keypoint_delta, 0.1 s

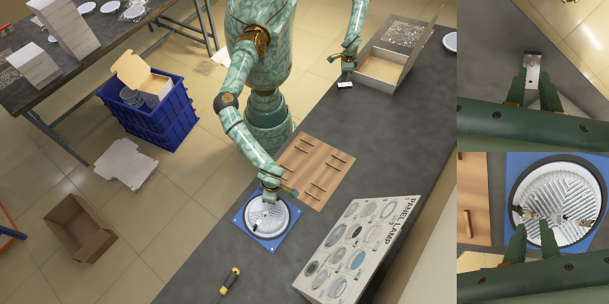R 10 989 415, 0 100 0, -32 -1 -95, 20. L 427 1022 1061, 1 100 0, 18 0 98, 20. Base. Camera 1087, -14 83 54, 99 17 0

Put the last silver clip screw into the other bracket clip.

R500500500 L500520500499501497499500497 B500500500
